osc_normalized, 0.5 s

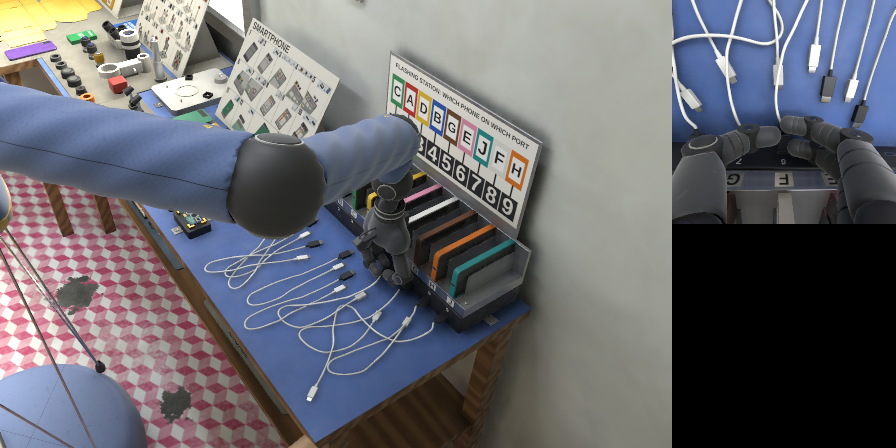R 765 -506 28, 5 6 -100, 3 100 6, 3, tips 0 -15 159, 15 5 161, -15 15 161. Base. Camera 107 -1206 1001, 45 60 -66, 81 -59 1

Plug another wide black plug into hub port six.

[0.026, -0.001, 0.000, 0.000, 0.000, 0.000, 1.00, 0.000, 0.048, -0.035, 0.000, -0.039, -0.025, 0.000, -0.035, -0.022, 0.000, 0.000, 0.000]
